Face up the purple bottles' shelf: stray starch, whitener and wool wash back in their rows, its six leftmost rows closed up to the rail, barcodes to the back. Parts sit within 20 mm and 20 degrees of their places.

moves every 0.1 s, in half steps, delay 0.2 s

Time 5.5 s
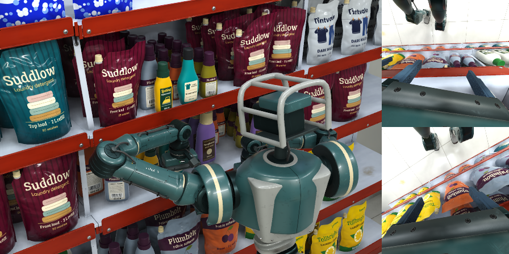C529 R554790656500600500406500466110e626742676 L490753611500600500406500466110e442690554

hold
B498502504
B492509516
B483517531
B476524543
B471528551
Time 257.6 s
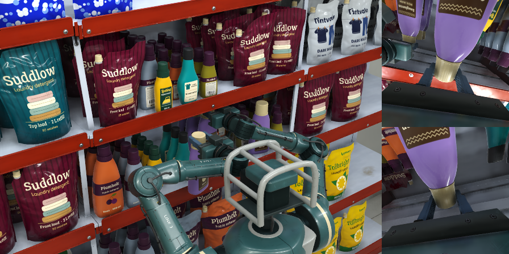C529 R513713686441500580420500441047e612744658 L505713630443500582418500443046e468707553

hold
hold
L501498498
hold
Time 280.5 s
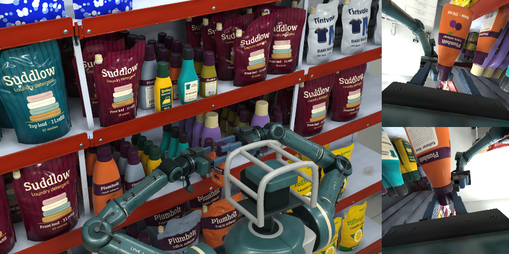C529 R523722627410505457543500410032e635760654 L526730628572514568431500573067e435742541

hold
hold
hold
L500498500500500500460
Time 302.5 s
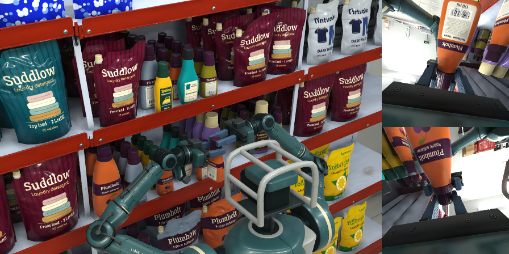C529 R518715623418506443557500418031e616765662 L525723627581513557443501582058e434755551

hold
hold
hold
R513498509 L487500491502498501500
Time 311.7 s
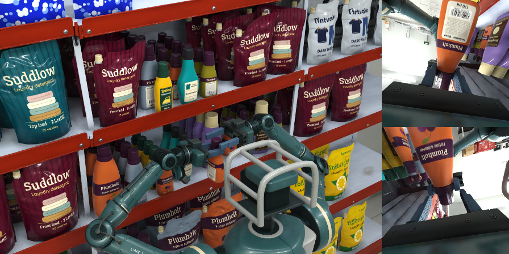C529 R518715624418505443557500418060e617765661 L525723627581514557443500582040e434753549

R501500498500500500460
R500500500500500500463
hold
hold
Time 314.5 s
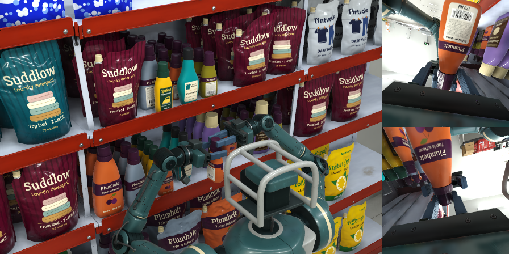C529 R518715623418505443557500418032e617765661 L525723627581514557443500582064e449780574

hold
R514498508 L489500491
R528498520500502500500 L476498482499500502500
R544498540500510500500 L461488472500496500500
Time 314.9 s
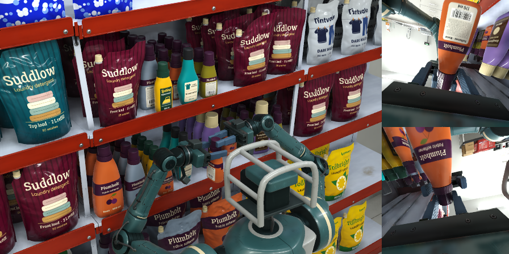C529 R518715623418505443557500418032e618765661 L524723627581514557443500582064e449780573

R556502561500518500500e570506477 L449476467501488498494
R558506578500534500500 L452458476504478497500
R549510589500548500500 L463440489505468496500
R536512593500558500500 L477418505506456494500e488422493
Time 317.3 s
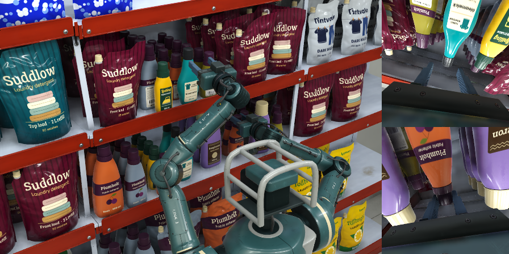C529 R542727695449506586414500449032e635762655 L507648633453487587412499452058e482706563

R500512500 L480498528503500499500
R500522500 L469500544
R500526500e516504493 L462500552
R500524500 L464498549
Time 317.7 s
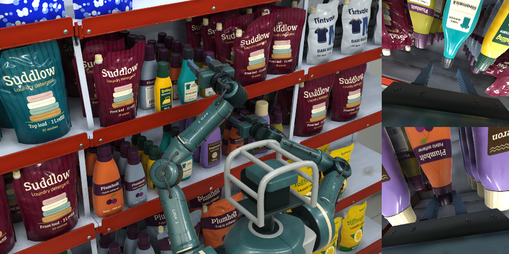C529 R542729695449505586414500449032e636763654 L504647637453486587412500452058e482708565

R500516500 L472498539e502506505
R500514500 L481500526
R501508498 L488500514
L493500508
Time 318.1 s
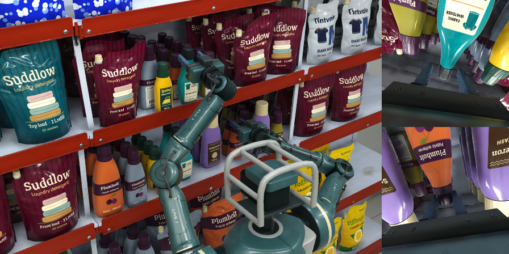C529 R542734695449506586414500449032e638764653 L497647647453486587412500452058e482709567

hold
hold
R502502501499500502530 L503500499500500500460
L501500498500500500460
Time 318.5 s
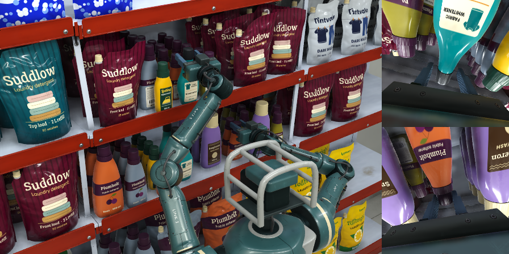C529 R542734695449505586414500449032e638764653 L496647648453486587412500452058e482710567

L501500498500500500460
L500500500500500500460
L500500500500500500465
hold
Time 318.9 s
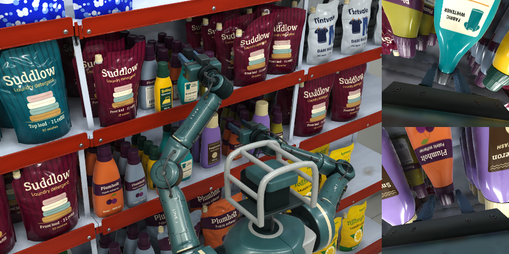C529 R542735695449505586414499449059e638764653 L496647648453486587412500452034e482710567

hold
hold
R508500486 L501484498
R514500471 L505468491
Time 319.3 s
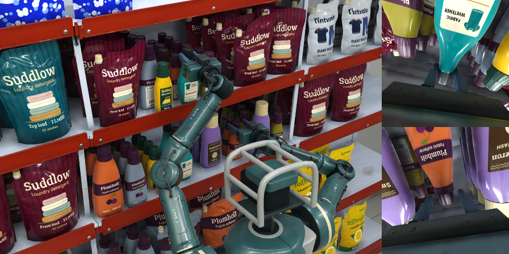C529 R542735695449505586414499449062e638764653 L497647648453486587412500452033e482710567

R515498456 L519462474
R507498447 L529470456
R482498442 L529492443
R454498438500498500500 L523514433
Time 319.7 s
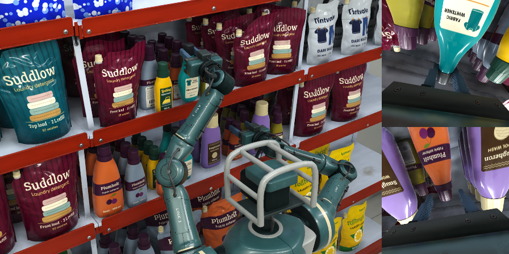C529 R544735688449505586414499449062e640763652 L499642645453486587412500452033e488706564

R429500426e405474543 L499538436500498500500
R416502412500498500500e377464541 L473558442500496500500e421520481
R411500405500498500500e358458533 L447580448500496500500e401538480
R411500405500496500500e351458518 L430594450500496500500e393552479
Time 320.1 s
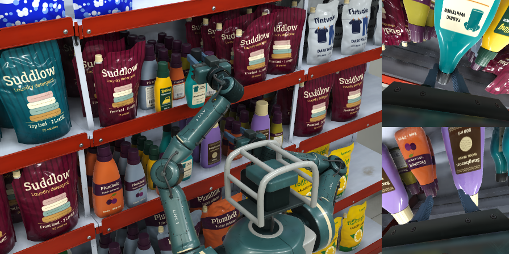C529 R534734673448505585415499448062e621758660 L502646631452486587412500452033e476708561

R411500405e349456501 L422600450498494499500e394562476
R411500405500498500500e354452483 L422602450498494499500e401566468
R412498403500496500500e374428463 L423600448
R412498403e397404443 L422600447498496499500
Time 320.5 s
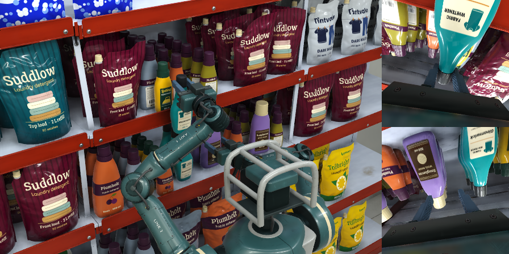C529 R515735653446505584416500446062e589749661 L487666620450485585414500449033e454720555

R414498404500496500500e411396426 L423600448498494499500
R416498408e422400413 L425600449500494500500
R428500419498496499500e439418416 L426598448500494500500
R441500433e455440425 L428596449
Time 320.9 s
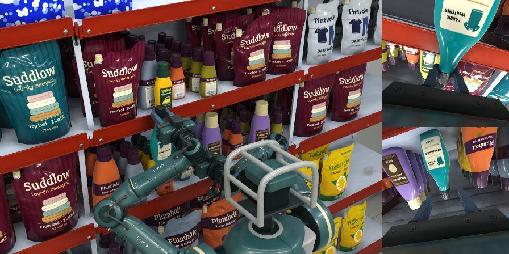C529 R496734632445504583417500445062e569728645 L471687609447486584415500447033e437737543

R459500454e470464447 L437582456498496499500
R476500473500498500500e483480468 L450568466500496500500
R491500488e494490485 L467546477
L478528486500498500500
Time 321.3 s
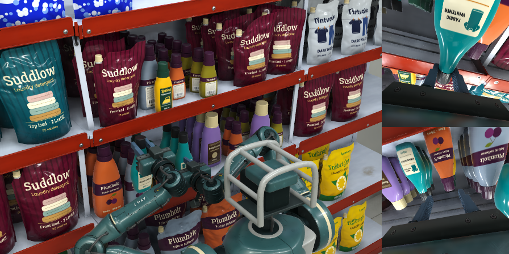C529 R485734620444505583417500444062e561719633 L457706598445486582417500444033e428755524

R500500500 L490512494
hold
L500498500
hold
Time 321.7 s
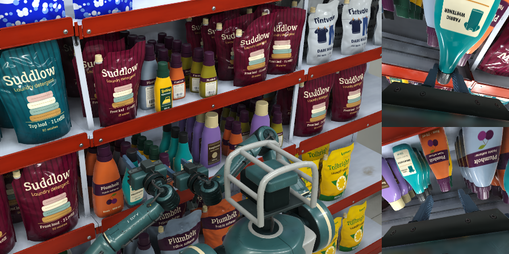C529 R484734619443505582418500443062e561718632 L453712596444486582418500443033e428759518

hold
hold
R493500512e510490499
R483500527e515484497
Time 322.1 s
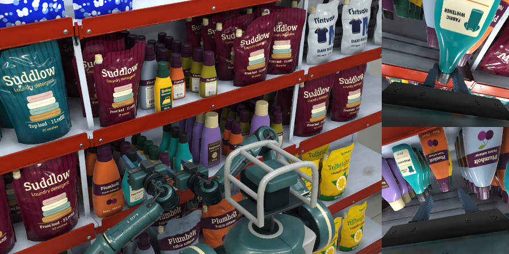C529 R484734619443505582418500443062e561718632 L453712596444486582418500443033e428758519

R472500542e515494506
R466500552e510508515
R468500549e505512516
R474500538e502510513
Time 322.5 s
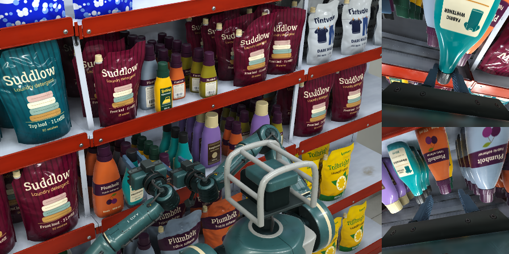C529 R480735626443505582418500443062e564717633 L453712596444486582418500443033e428758519

R482500524
R489500517
hold
hold
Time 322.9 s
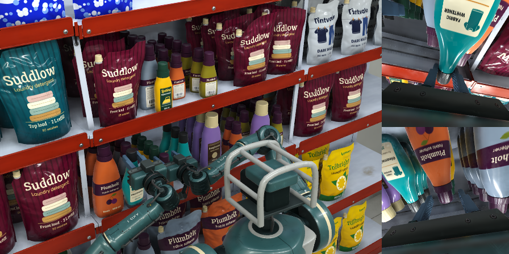C529 R475735633443505582418500443062e564719635 L453712596444486582418500443033e428758519

hold
R500500500500498500460
R500500500500498500460
R500500500500500500460
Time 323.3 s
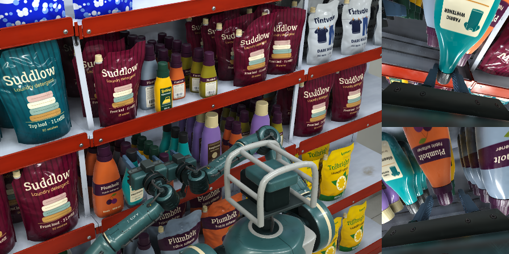C529 R474735634443505582418500443060e564719635 L453712596444486582418500443033e428758519

R500500500500500500460
R500500500500500500463
hold
hold
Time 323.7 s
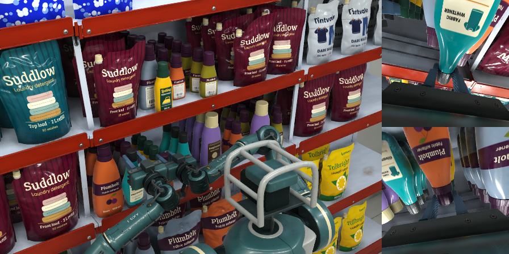C529 R474735634443505582418500443032e564719635 L453712596444486582418500443033e428758519

hold
R501486498
R502472497
R508464490500500500500
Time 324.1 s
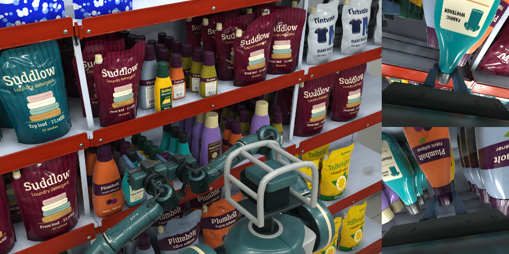C529 R474735634443505582418500443032e564719635 L453712596444486582418500443033e428758519

R517468482 L503498502
R527480481 L511500513
R537490486e522486501 L524504527
R558496511e547490519 L545510555500502500500
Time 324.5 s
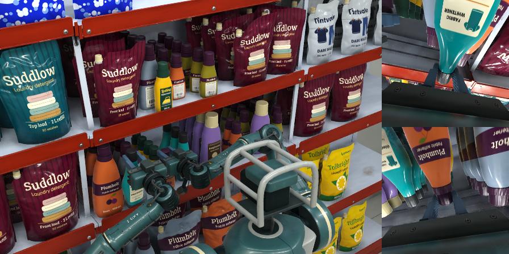C529 R477728631443506582418500443032e566717634 L453712596444486582418500443033e428758520

R580498537e575498537 L565514577500504500500
R595500559e598510550 L579518592
R601500570e613520551 L585520598500504500500
R602500572e623528545 L585520598
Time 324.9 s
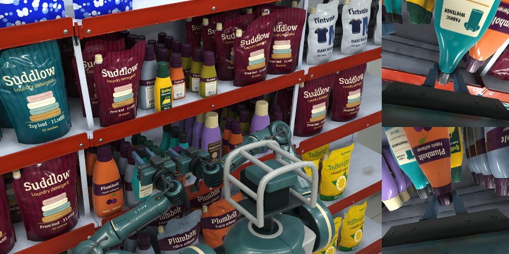C529 R490728635443505582418500442032e581716641 L464714609445486583417500445033e432753542

R602500572e628538537 L584520599500504500500
R602498572e632548525 L584520597499504502500
R602500572e636558514 L581520593499504502500
R603500571e636568502 L572516581500504500500
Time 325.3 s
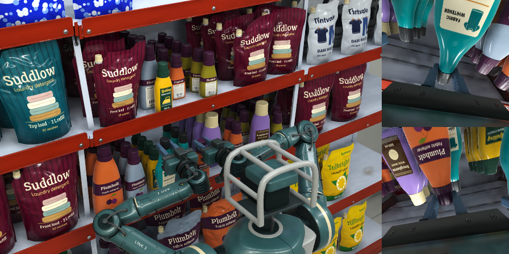C529 R512728651442505582418500442032e609724650 L482719630447486584415500447033e444749565

R603498571e631578490 L557512566
R601498570500502500500e622584478 L539508545
R596498567e609584469 L522506526500502500500
R583498557e588572464 L509502512
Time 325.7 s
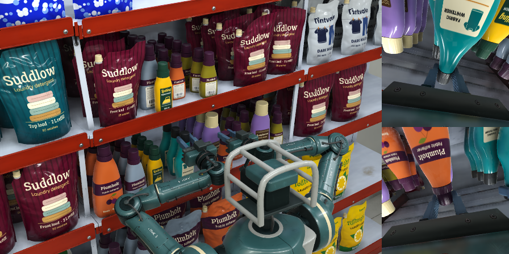C529 R534728666443506582418500443032e637741648 L496722646448486585415500448033e456749578

R568498547
R546498532
R528500520
R513500509
